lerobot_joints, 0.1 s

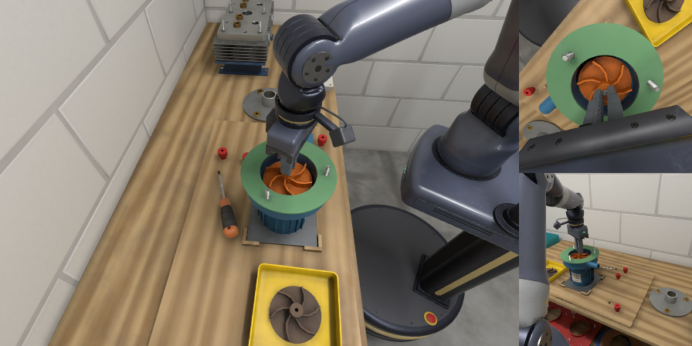R joints -49 36 71 -1 73 46, 394 383 198, 2 1 -100, -6 100 0, 9. Torso joints 518. Base. Camera 262 693 596, 33 -52 -78, -85 -53 0
{"j1.pos": -49.1, "j2.pos": 35.8, "j3.pos": 70.7, "j4.pos": -0.6, "j5.pos": 72.6, "j6.pos": 46.0, "grip.pos": 9, "t1.pos": 518.4, "forward.pos": 0.0, "left.pos": 0.0, "turn_left.pos": 0.0}

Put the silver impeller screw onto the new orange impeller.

{"j1.pos": -49.2, "j2.pos": 35.7, "j3.pos": 71.0, "j4.pos": -0.4, "j5.pos": 72.5, "j6.pos": 76.0, "grip.pos": 0, "t1.pos": 518.4, "forward.pos": -0.1, "left.pos": 0.1, "turn_left.pos": 0.0}
